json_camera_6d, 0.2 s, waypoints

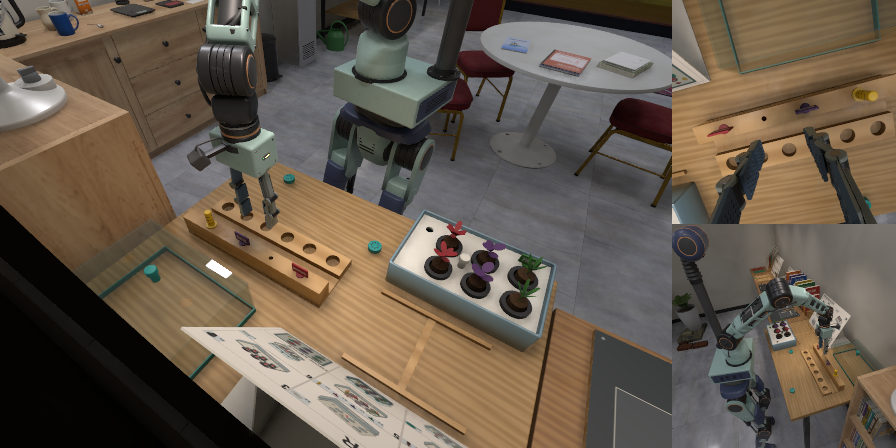R -159 -25 678, -2 69 72, -85 -39 35, 56. Camera 644, 3 -69 -73
{"arm": {"position": [-0.159, -0.025, 0.678], "rotation": [-0.523, 0.609, -0.596, -0.852, -0.391, 0.349], "gripper": 0.056}}

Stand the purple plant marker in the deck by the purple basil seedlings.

{"arm": {"position": [-0.199, -0.018, 0.691], "rotation": [-0.524, 0.607, -0.598, -0.851, -0.395, 0.346], "gripper": 0.056}}
